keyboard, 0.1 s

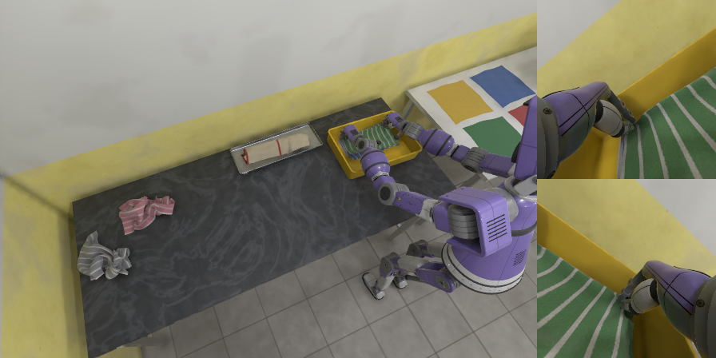R 646 1272 1058, -13 92 37, -32 -39 86, 0, tips 15 42 124, 24 52 126, 4 51 126, -12 47 122. L 426 1270 978, -12 92 37, 32 39 -87, 0, tips 15 -39 124, 24 -50 126, 3 -48 124, -13 -47 122. Base. Camera 1308, 0 87 49, 100 0 0

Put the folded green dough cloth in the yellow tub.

R> r1 L> r1 s1 thumb 0 1 1
